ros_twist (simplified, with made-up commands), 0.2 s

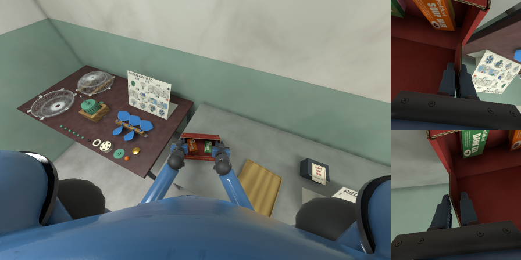R 477 -118 156, 84 -2 -55, 3 100 2, 21. L 486 115 150, 83 0 -55, -2 100 -3, 11. Base. Camera 101 5 889, 54 4 -84, 7 -100 0

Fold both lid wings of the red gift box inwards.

right_twist: {linear: {x: -0.067, y: -0.038, z: 0.063}, angular: {x: 0.09, y: 0.23, z: 0.32}}
right_gripper: {position: 0.053}
left_twist: {linear: {x: -0.015, y: 0.009, z: -0.060}, angular: {x: 0.05, y: -0.22, z: -0.01}}
left_gripper: {position: 0.034}
cmd_vel: {linear: {x: 0.000, y: 0.000}, angular: {z: 0.00}}
